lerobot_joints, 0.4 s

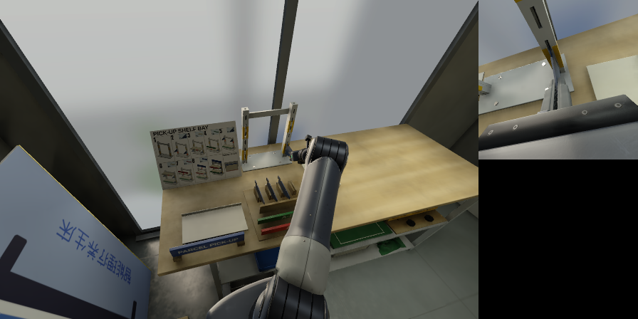R joints 42 74 50 74 29 84, 687 -422 88, 80 -8 -60, -10 -99 0, 3. Torso joints 578. Base. Camera 18 125 783, 70 -25 -67, -33 -94 0
{"j1.pos": 41.9, "j2.pos": 74.1, "j3.pos": 49.9, "j4.pos": 74.1, "j5.pos": 29.2, "j6.pos": 84.5, "grip.pos": 3, "t1.pos": 578.5, "forward.pos": 0.0, "left.pos": 0.0, "turn_left.pos": 0.0}

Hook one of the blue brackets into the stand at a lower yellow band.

{"j1.pos": 41.7, "j2.pos": 74.6, "j3.pos": 49.4, "j4.pos": 74.2, "j5.pos": 29.1, "j6.pos": 84.6, "grip.pos": 22, "t1.pos": 578.2, "forward.pos": 0.3, "left.pos": 0.0, "turn_left.pos": 0.0}
